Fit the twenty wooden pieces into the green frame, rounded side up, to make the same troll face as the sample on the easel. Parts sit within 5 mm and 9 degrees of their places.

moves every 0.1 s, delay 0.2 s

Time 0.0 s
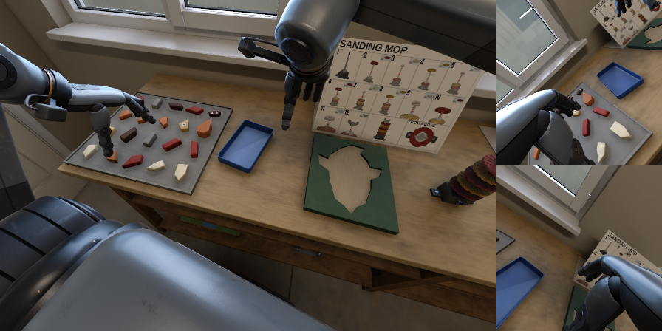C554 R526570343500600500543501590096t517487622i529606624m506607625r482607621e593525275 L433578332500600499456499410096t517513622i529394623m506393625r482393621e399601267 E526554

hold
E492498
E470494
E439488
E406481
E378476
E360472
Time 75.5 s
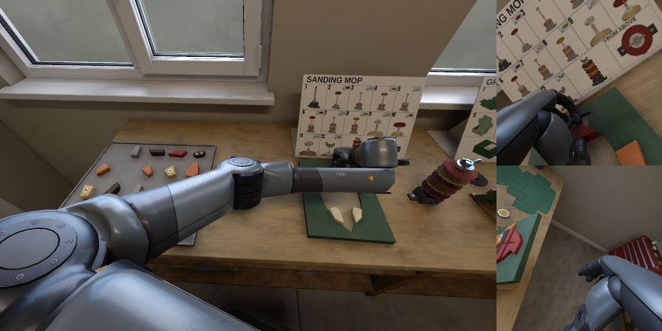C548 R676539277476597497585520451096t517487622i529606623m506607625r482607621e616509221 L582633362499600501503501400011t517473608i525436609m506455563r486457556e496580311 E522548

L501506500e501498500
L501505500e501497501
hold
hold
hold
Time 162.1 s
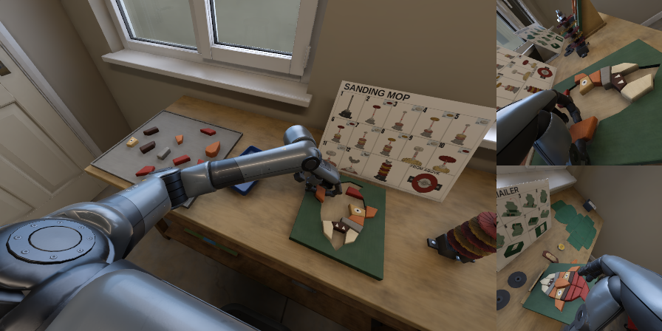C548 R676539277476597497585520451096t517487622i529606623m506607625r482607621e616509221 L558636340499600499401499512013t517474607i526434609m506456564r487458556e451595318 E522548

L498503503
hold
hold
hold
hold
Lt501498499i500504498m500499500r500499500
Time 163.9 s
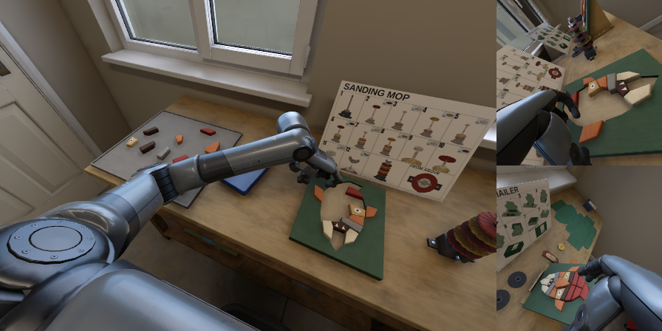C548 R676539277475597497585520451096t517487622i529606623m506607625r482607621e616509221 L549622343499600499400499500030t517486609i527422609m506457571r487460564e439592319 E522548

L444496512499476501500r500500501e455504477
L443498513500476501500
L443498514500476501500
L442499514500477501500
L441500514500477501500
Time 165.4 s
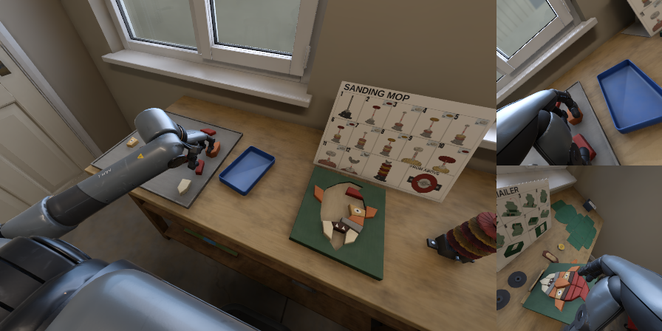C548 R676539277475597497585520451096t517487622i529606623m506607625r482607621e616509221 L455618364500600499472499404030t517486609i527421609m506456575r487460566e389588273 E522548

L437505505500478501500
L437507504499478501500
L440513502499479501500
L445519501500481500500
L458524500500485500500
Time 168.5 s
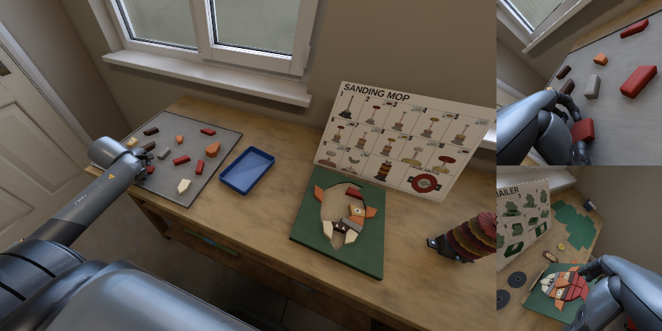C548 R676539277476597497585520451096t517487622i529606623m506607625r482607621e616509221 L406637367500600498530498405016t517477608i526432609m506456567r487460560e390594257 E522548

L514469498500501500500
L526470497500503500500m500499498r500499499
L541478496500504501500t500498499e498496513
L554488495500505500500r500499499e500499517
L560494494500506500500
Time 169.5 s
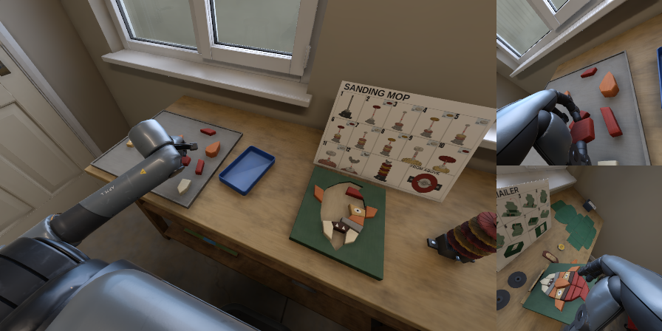C548 R676539277476597497585520451096t517487622i529606623m506607625r482607621e616509221 L451622362499600499515500401017t517477608i526432609m506455563r487458557e393595274 E522548

L561500494500507500500
L561500494499506499500
L562500493499506499500
L562500493500507499500
L562499493500507499500
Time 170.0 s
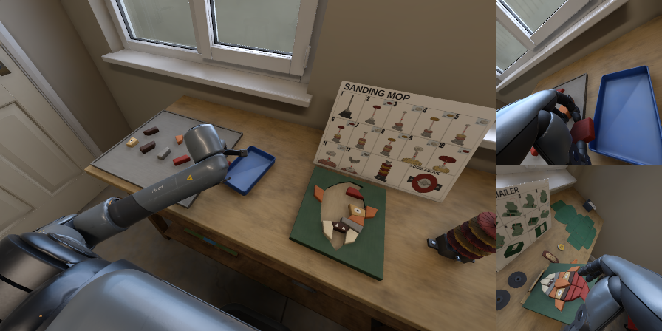C548 R676539277476597497585520451096t517487622i529606623m506607625r482607621e616509221 L484622358498600499503499400017t517477608i526432609m506455563r487458557e410601293 E522548

L561499494500506500500e543505527
L561500494500506500500e545502525
L561500493500506499500e546501520
L562500493500506499500e548500517
L562499493500507499500e549497514
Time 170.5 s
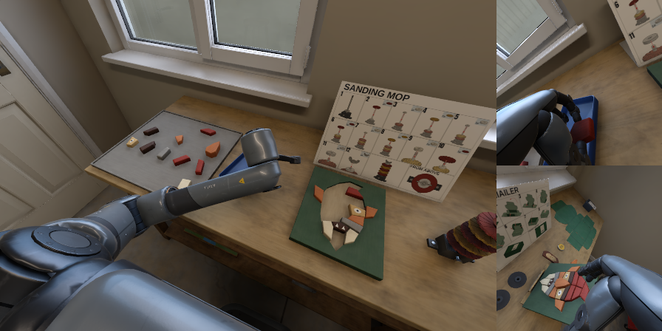C548 R676539277476597497585520451096t517487622i529606623m506607625r482607621e616509220 L518622355498600500492500400017t517477608i526432609m506455563r487458557e434604307 E522548

L562500493500507499500e549495512
L561500493500506499500e548492509
L561501493499506499500e549489506
L561502493499507499500
L559506492500506499500e543482504
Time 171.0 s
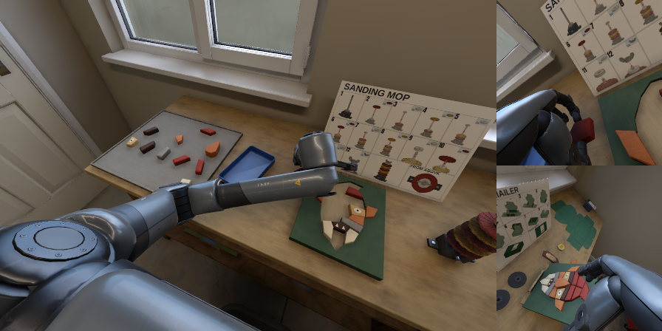C548 R676539277476597497585520451096t517487622i529606623m506607625r482607621e616509221 L552622351498600500480499402017t517477608i526432609m506455563r487458557e462600313 E522548

L553511493500505499500e536479504
L538518496500504499500e525487499
L522521498
L509517500500501498500
L502510501
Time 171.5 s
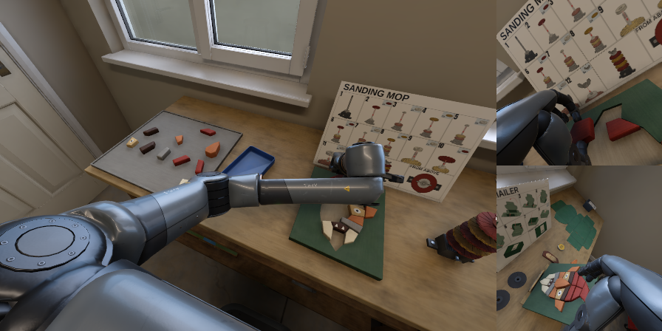C548 R676540277476597497585520451096t517487622i529606623m506607625r482607621e616509220 L575629347497600500472500404017t517477608i526432609m506455563r487458557e480592313 E522548

hold
L499502500
hold
hold
L500500500
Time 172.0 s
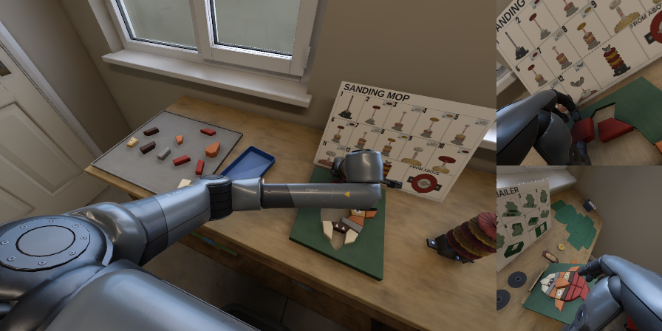C548 R676540277475597497585520451096t517487622i529606623m506607625r482607621e616509221 L576632348499600501471500404017t517477608i526432609m506455563r487458557e480593312 E522548

L500501500
L500503500
L499505500499499500500
L499506500
L500505499500500500500
L501504498
L501505499
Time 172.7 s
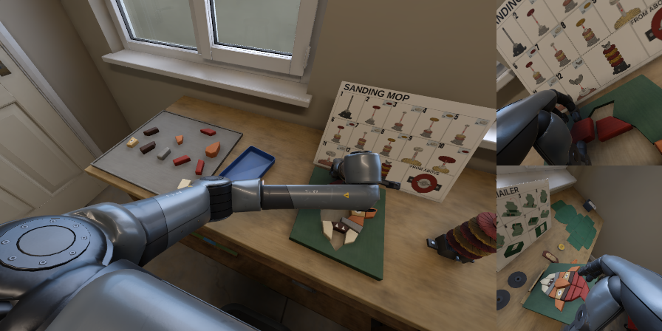C548 R676540277476597497585520451096t517487622i529606623m506607625r482607621e616509221 L576634348499600500472499404017t517477608i526432609m506455563r487458557e480594311 E522548

L500505500
L500505501
L500504502500501500500
hold
hold
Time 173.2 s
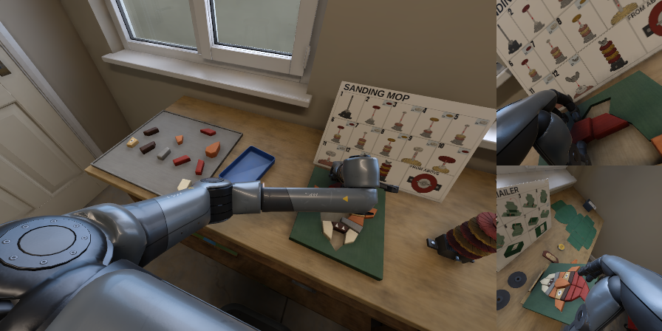C548 R676540277476597497585520451096t517487622i529606623m506607625r482607621e616509221 L577637347499600500472500404017t517477608i526432609m506455563r487458557e480595311 E522548

hold
Li500504498
L499502500t500499500i500502500
Lt500501500i500499500
L500501500i500499500
L500499501t500502500i500498500
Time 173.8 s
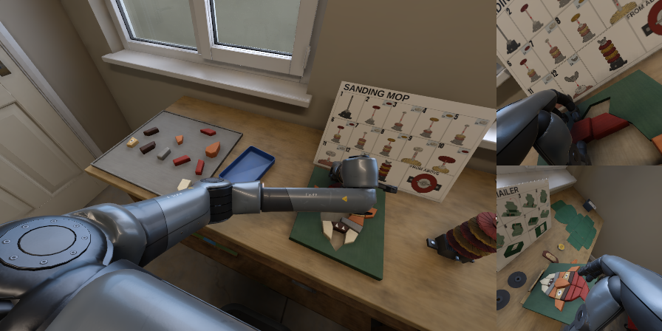C548 R676540277476597497585520451096t517487622i529606623m506607625r482607621e616509221 L577637348499600500471500404017t517477608i526432609m506455563r487458557e480595311 E522548

L500495501t500503500i500497501
L499485501t500506500i500494500m500500501r500500501
L496475501m500501505r500501505
L487471507t500502500m500500506
L476472514m500500506r500501505e480496513
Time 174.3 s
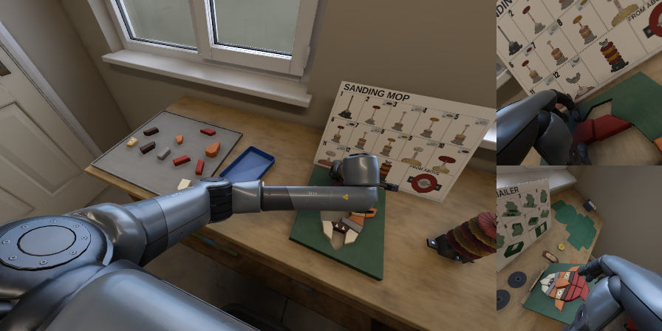C548 R676540277475597497585520451096t517487622i529606623m506607625r482607621e616509220 L576633348499600500471500404025t517482608i526427609m506455564r487458557e479594312 E522548

L463481523m500500506r500501505e468499514
L453490529500501500500m500501505r500501505e459502512
L448495532m500501504e455503508
L448498532499501500500e456502505
L448500532e457500503
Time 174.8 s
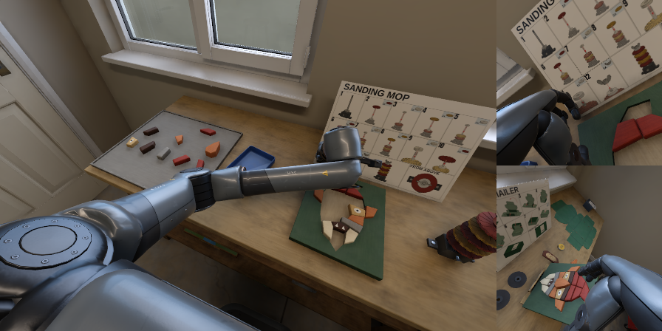C548 R676539277475597497585520451096t517487622i529606623m506607625r482607621e616509221 L558622359499600500470500404026t517483608i527425609m506456573r487460566e461593318 E522548

L448500532500501501500e458498501
L448500532e460496499
L448500532e462495498
L448500532500501500500e464493497
L448499532e466491496
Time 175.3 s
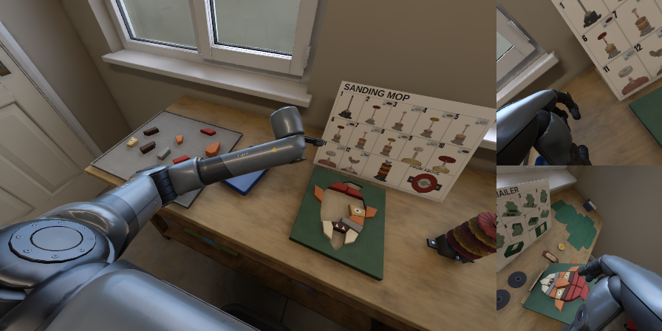C548 R676539277475597497585520451096t517487622i529606623m506607625r482607621e616509221 L530622377499600499469499405026t517483608i527425609m506457575r487460567e439592319 E522548

L447499532
L448500532
L448500532500501500500
L448500533
L448499532
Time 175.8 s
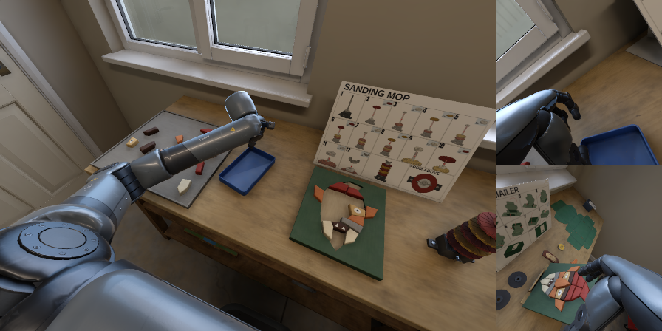C548 R676539277476597497585520451096t517487622i529606623m506607625r482607621e616509221 L502622394499600499468498405026t517483608i527425609m506457575r487460567e423587316 E522548

L448499532
L448500532501501500500
L449502532e491486502
L451506531
L456509528
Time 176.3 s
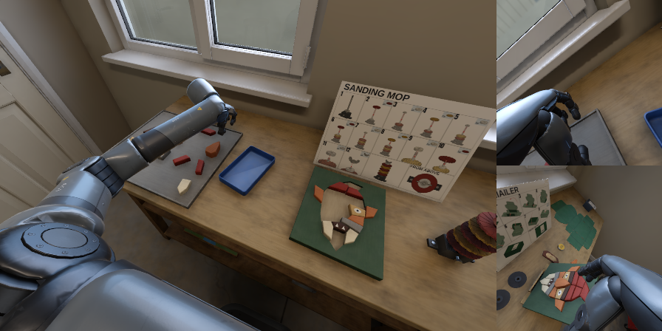C548 R676539277476597497585520451096t517487622i529606623m506607625r482607621e616509221 L473623412499600498466498406026t517483608i527425609m506457575r487460567e415581316 E522548

L467516520
L480520513
L491516506500501501500
L498509502
L500504500
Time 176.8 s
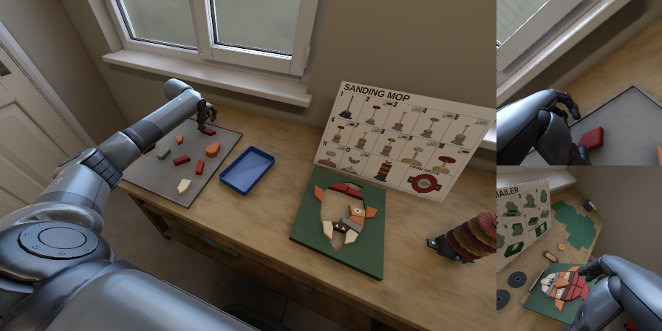C548 R676540277476597497585520451096t517487622i529606623m506607625r482607621e616509220 L455630424499600498466498406026t517483608i527425609m506457575r487460567e418580318 E522548

hold
hold
hold
L500505499t501494499i500505500
L500511499
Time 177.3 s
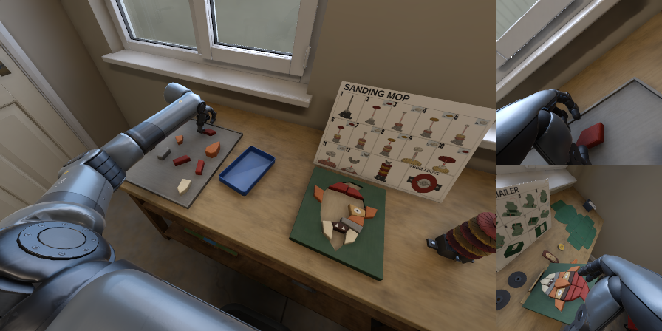C548 R676540277476597497585520451096t517487622i529606623m506607625r482607621e616509220 L455632424498600498465498406026t517483608i527425609m506457575r487460567e418580318 E522548

L500513500
L500511500t500498500i500505500
L501507500i500505500
Lt500499500
L500499500t500497500i500505500
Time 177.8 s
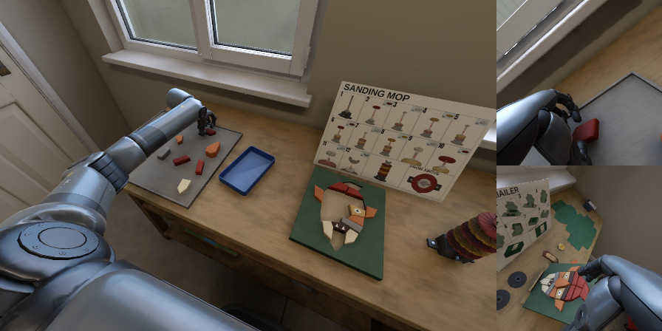C548 R676540277476597497585520451096t517487622i529606623m506607625r482607621e616509220 L455637424498600498465498406016t518477607i526433609m506457575r487460567e419582317 E522548

Lt500496500i500505500
Lt500496500i500505500
Lt500498500i500502500
Lt500499499i500502499
Lt500497498i500504497m500500497r500500497
Lt500496498i499505497
Lt500494498i499507497m500500497r500500497
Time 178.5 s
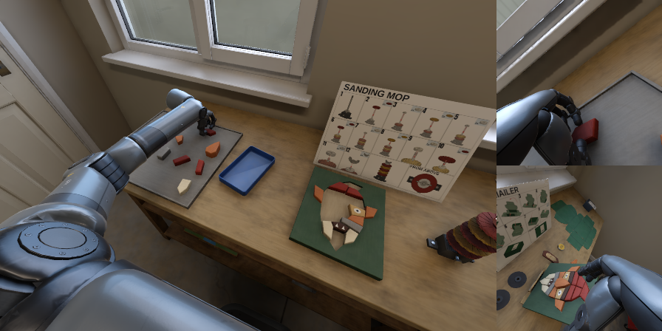C548 R676540277476597497585520451096t517487622i529606623m506607625r482607621e616509221 L455637424498600498465498406011t518474608i525437609m506457575r487460567e419582317 E522548

Lt500495498m500500497r500500497
L500498500m500500497r500500497
L500494500m500500497r500500497
L501484500
L505475497t501495498m500500497r500500497
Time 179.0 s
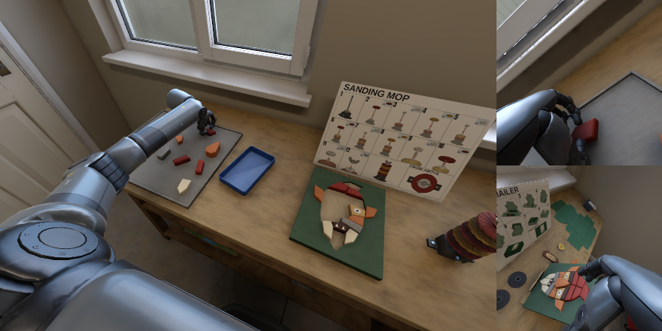C548 R676540277476597497585520451096t517487622i529606623m506607625r482607621e616509220 L455636424498600498465498406011t517473608i525437609m506456569r487460561e419582317 E522548

L517471491
L529473484
L542481477500501500500m500500497r500499499
L550490473
L555497471500501500500
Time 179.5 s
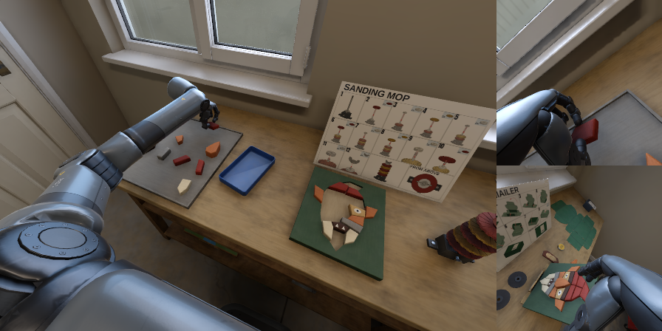C548 R676540277476597497585520451096t517487622i529606623m506607625r482607621e616509221 L465624419498600499465498406011t517474608i525437609m506456566r487460558e416580317 E522548

L555499470500501500500m500499499r500499499e510508502
L555500469
L555499470500502499500
L556499470
L556499470
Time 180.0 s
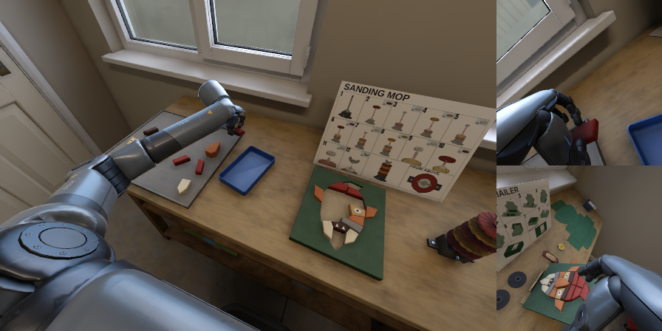C548 R676539277476597497585520451096t517487622i529606623m506607625r482607621e616509221 L494622402498600500463499407011t517474608i525437609m506455563r487458557e423586317 E522548

L556499470500501500500
L556499470
L555499470500502500500
L555500470e536502506
L555500469
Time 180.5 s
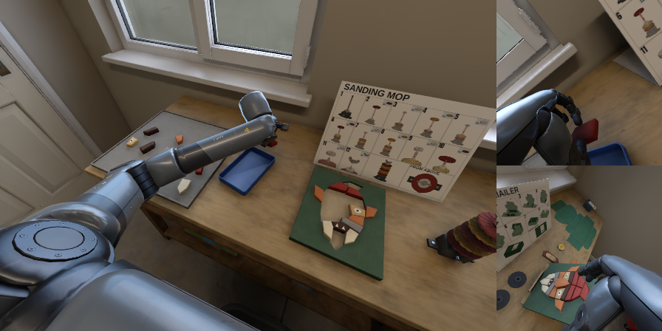C548 R676539277476597497585520451096t517487622i529606623m506607625r482607621e616509221 L525621386498600500461500408011t517474608i525437609m506455563r487458557e440591320 E522548

L555499469500501500500
L556500469
L556501470500501500500
L555501470e545494496
L555502470500501499500e545492493
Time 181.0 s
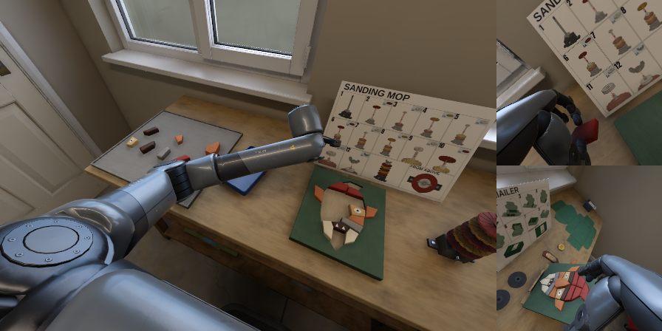C548 R676539277476597497585520451096t517487622i529606623m506607625r482607621e616509221 L555621369498600500460500409011t517474608i525437609m506455563r487458557e463591320 E522548

L554505470500502499500e545492489
L550509471e543492486
L539515477
L526518485
L513515493
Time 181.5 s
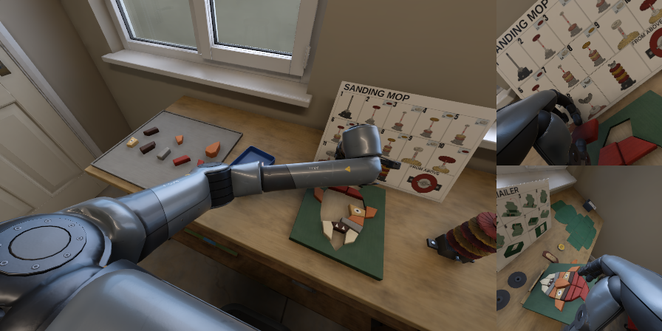C548 R676540277476597497585520451096t517487622i529606623m506607625r482607621e616509221 L583624353498600501458500409011t517474608i525437609m506455563r487458557e486587314 E522548

L504509498
hold
L499501500
hold
L500500500
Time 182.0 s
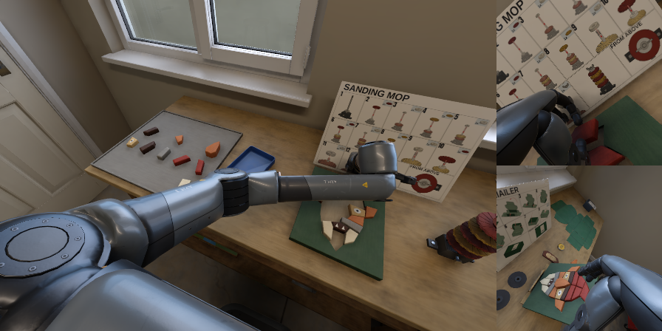C548 R676540277476597497585520451096t517487622i529606623m506607625r482607621e616509220 L588630350499600501458500409011t517474608i525437609m506455563r487458557e489587311 E522548

L500500500499500500500
L500501500
L500503500500499501500
L500505499
L500505499500499500500
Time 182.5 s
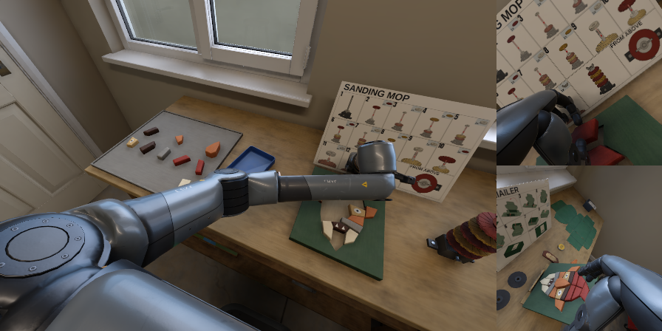C548 R676540277476597497585520451096t517487622i529606623m506607625r482607621e616509220 L588631350498600500458499409011t517474608i525437609m506455563r487458557e489587311 E522548

L498505500
L497505500500498500500
L498505500
L499505499
L500504499
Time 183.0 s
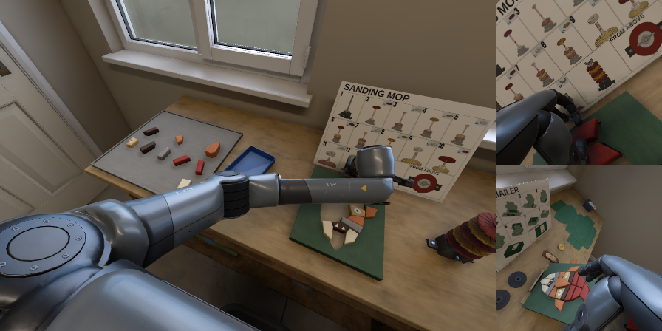C548 R676540277476597497585520451096t517487622i529606623m506607625r482607621e616509220 L588633350498600500460499408011t517474608i525437609m506455563r487458557e489588310 E522548

L500503500
hold
hold
Lt501497499i500503499
Lt499500500i500501500
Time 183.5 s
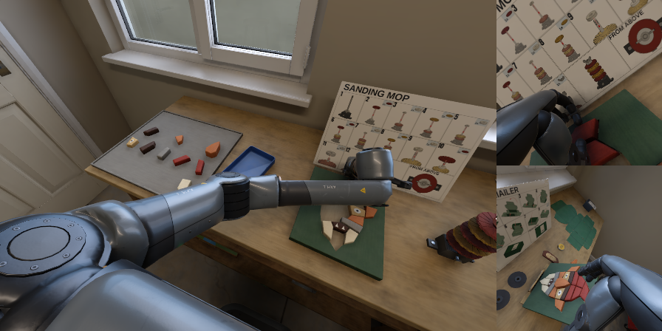C548 R676540277476597497585520451096t517487622i529606623m506607625r482607621e616509221 L588634350498600500460499408011t517474608i525437609m506455563r487458557e489589310 E522548

L500501500t500501500i500499500
Lt500502500i500498500
L499498500t500503501i500497500
L499494500t500504501i500496500
L497485501500499500500t500508500i501491499m500501504r500501504
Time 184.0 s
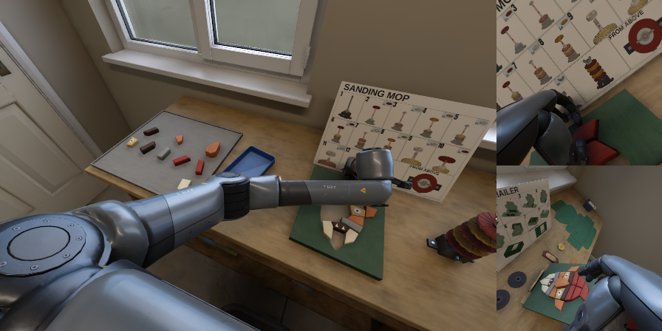C548 R676540277476597497585520451096t517487622i529606623m506607625r482607621e616509221 L588634350498600500460499408013t517475608i526435610m506455563r487458557e489589310 E522548

L493477502500498500500t500509500i501489499m500501507r500501505
L479476505500495500500t500506500m500502508r500500506
L465479509500491500500t500502499m500500506r500501506e475505512
L451486513500487500500m500499505r500501505e465507515
L443492514499485500500m500499503e459507514
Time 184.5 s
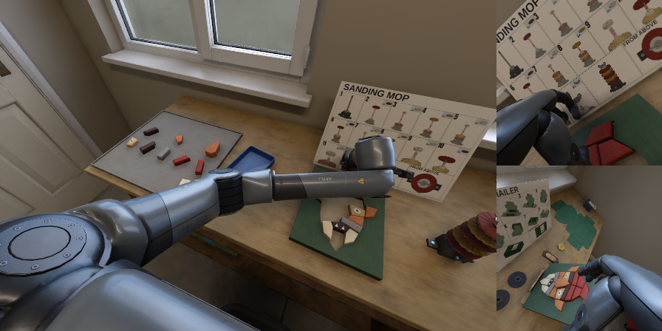C548 R676540277475597497585520451096t517487622i529606623m506607625r482607621e616509221 L579624352498600500468500405027t517484609i527423609m506457572r487459563e482589314 E522548

L440497515499484500500e456506511
L439499515500484501500m500500501e458507506
L439500515500484501500e460509502
L439500516499484501500e461509498
L439500516499484501500e462507496
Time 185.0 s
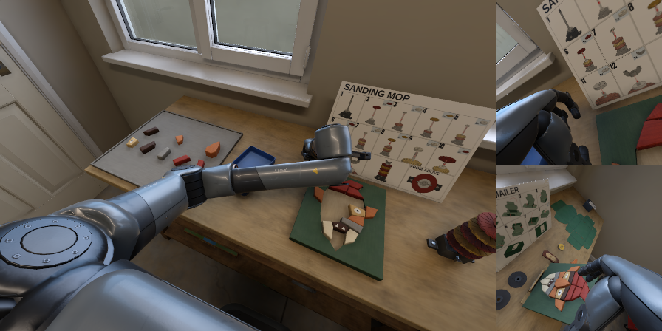C548 R676539277475597497585520451096t517487622i529606623m506607625r482607621e616509221 L548622360499600500496500400028t517484608i527423609m506456575r487460566e459594319 E522548

L439500516500484501500e462505495
L439500515500484501500e463504493
L439500515500484501500e464503491
L439501515500484501500e465502490
L439501516500484500500e467500490
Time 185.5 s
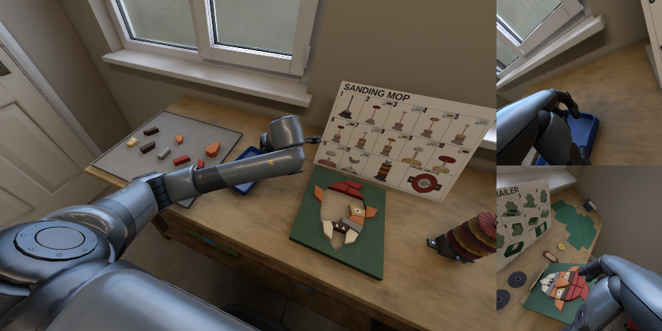C548 R676540277475597497585520451096t517487622i529606623m506607625r482607621e616509221 L515621369499600499525500403028t517484608i527423609m506456575r487460566e439597315 E522548

L440500516499484500500e469498489
L440500515499484501500e471497489
L440500515500484501500e472496488
L440500515500484501500e474496488
L440499515500484501500e476495488
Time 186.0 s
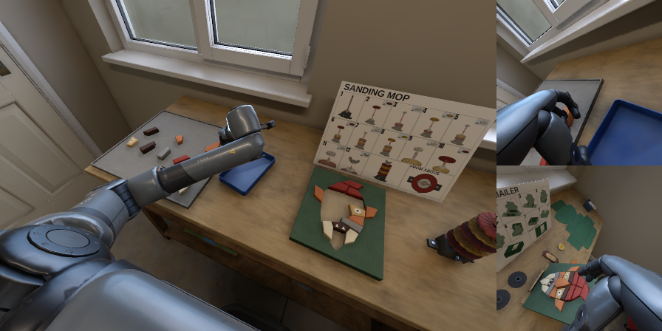C548 R676539277475597497585520451096t517487622i529606623m506607625r482607621e616509221 L482622377499600498553499415028t517484608i527423609m506456575r487460566e421596309 E522548

L440499515500484501500e478494489
L440500515500485501500e480493490
L440500515500485501500e482493491
L440500515501484501500e485492493
L440500515501484500500e487492495
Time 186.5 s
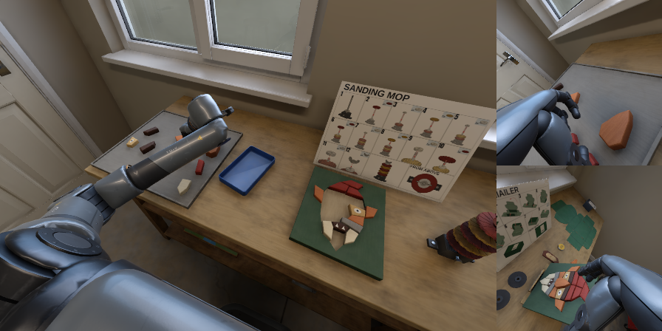C548 R676539277475597497585520451096t517487622i529606623m506607625r482607621e616509221 L449621386499600498575499434028t517484608i527423609m506456575r487460566e410592303 E522548

L440500516500484500500e490492497
L440500515500484501500e492491500
L441499515500485501500e494490502
L441499515501485501500e497490505
L441501516501484500500e500489508
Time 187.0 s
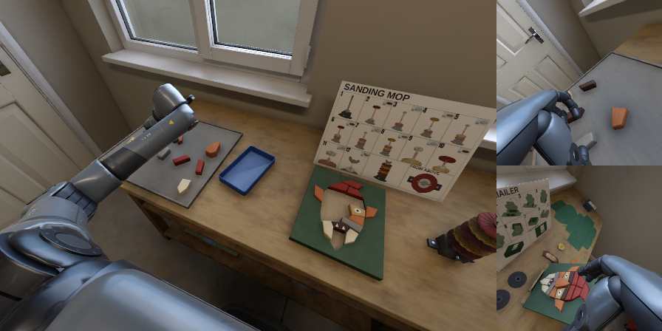C548 R676539277476597497585520451096t517487622i529606623m506607625r482607621e616509221 L416621394499600498591500459028t517484608i527423609m506456575r487460566e405587302 E522548

L441503516500484500500
L443506515500485501500
L449510514501487501500
L462516510501490501500
L477520506501494501500
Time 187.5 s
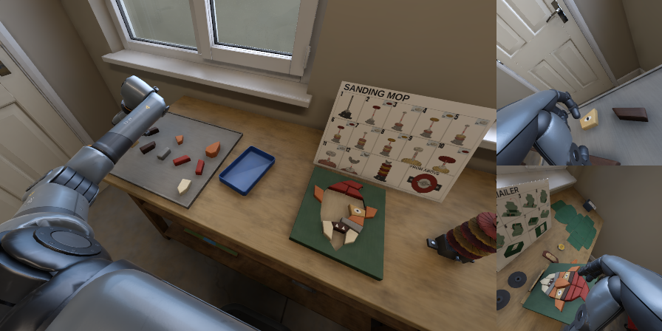C548 R676540277476597497585520451096t517487622i529606623m506607625r482607621e616509220 L385624403500600498599500487028t517484608i527423609m506456575r487460566e408582309 E522548

L490516503
L497509502
L500504501500500501500
hold
hold
